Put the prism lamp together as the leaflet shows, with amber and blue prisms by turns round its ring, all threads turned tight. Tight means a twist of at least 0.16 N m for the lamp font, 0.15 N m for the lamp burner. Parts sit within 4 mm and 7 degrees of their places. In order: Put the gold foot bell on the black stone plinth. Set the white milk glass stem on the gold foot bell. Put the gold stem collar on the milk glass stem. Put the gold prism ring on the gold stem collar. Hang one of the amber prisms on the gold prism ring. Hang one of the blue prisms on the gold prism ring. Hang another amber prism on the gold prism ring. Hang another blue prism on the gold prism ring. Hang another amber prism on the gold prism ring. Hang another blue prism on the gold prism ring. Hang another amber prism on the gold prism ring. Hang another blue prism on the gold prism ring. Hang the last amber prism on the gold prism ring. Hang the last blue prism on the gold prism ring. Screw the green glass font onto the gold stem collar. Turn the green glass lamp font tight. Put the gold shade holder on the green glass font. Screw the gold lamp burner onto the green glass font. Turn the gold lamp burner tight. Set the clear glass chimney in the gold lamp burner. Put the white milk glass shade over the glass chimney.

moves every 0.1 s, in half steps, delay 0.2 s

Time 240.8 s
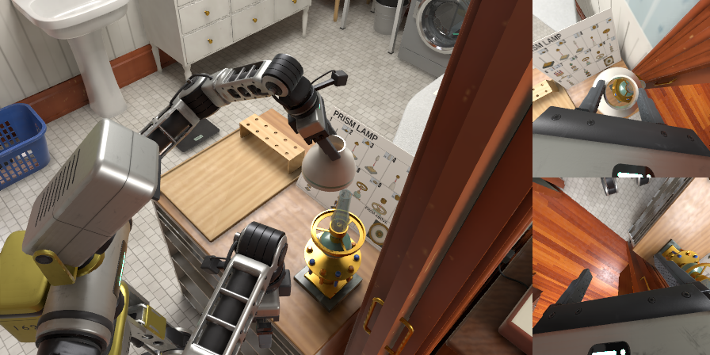C549 R501693335500600500495500600110e469650272 L540669416553585500501500400056e467664453

L535504439
L525508455
L512514478
L503520494
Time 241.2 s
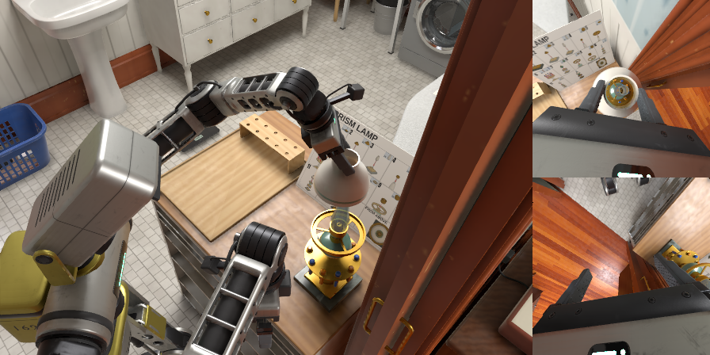C549 R501693335500600500495500600110e469650272 L547669404553585501501500400056e473662443

L500536500
L500552500
L500572500
L498586500
